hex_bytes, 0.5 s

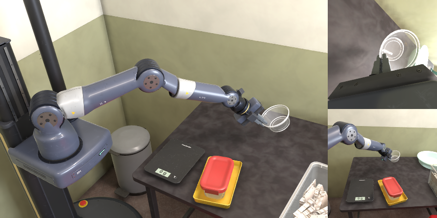R 306 988 1233, 66 74 13, 73 -67 10, 4. Camera 1069, -6 58 81, 99 11 0

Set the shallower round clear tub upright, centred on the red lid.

5BE6D930099662DBBCFFE
